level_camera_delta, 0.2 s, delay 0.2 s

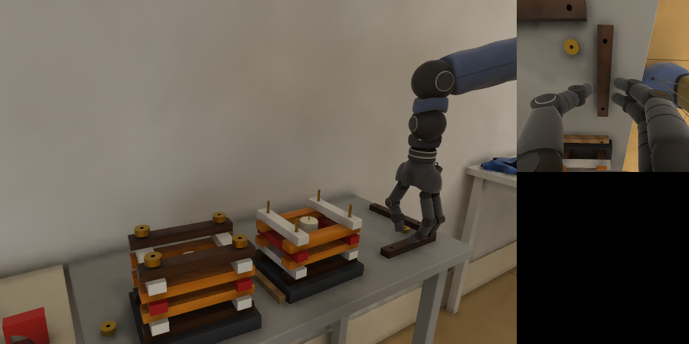R 385 403 816, -1 100 0, 49 0 -87, 32, tips 0 -28 177, 15 26 178, -15 27 178. Base. Camera 456, 1 31 95, 100 -2 0

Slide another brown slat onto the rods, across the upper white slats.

R508507503501496500500t500501500i500500500m500499500
